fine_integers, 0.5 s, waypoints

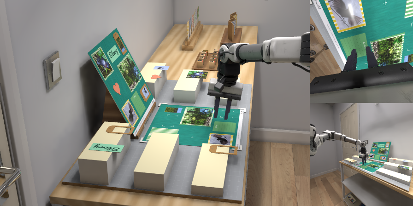R 723 -82 60, 12 -1 -99, 98 -18 12, 25. Base. Camera 870 1349 746, 5 -91 -41, -100 -4 -3
72330,-8215,5976,23525,19514,1286,2478,0,0,0

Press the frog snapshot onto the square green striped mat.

72851,-27832,10099,20830,17356,4674,2429,1,-1,0
